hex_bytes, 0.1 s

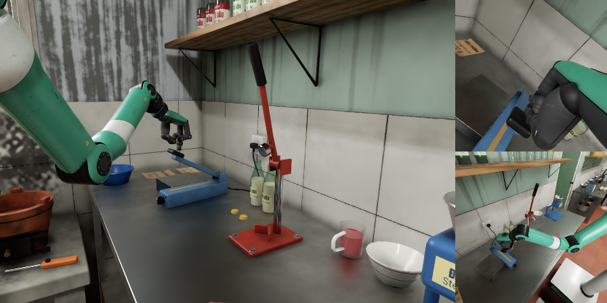R -192 221 1143, 12 99 12, 67 -17 72, 0, tips 30 55 100, 26 60 153, 8 55 93. Camera 461, 0 20 98, 100 -1 0

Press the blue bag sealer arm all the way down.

8047B7857800800800FFF800800800800800800800800800
